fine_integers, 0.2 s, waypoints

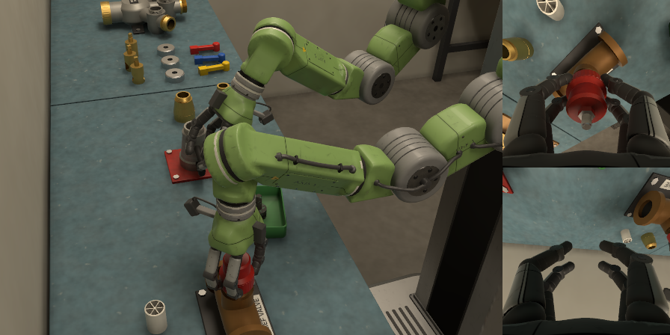R 602 -48 204, 56 9 -82, -16 99 0, 39, tips 19 -28 146, 18 28 146, -18 27 147, -18 -28 147. L 613 197 134, 0 0 -100, -73 -68 0, 39, tips 19 27 146, 18 -27 146, -18 -27 146, -18 27 146. Base. Camera 807 832 869, -26 -75 -61, -95 32 1
60187,-4815,20438,-1974,25281,672,3939,1882,-2783,14624,1842,2756,14626,-1842,2730,14668,-1842,-2767,14681,61322,19694,13421,28768,-12525,-11,3855,1898,2723,14570,1842,-2732,14576,-1842,-2688,14583,-1842,2725,14601,0,0,0

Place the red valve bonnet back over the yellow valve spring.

60148,-4811,20477,-1976,25275,666,3897,1882,-2766,14621,1842,2691,14628,-1842,2741,14662,-1842,-2776,14675,61223,19698,12825,28775,-12543,12,2349,1732,211,13572,2842,873,12975,-842,812,12984,-842,-970,12904,3,15,2
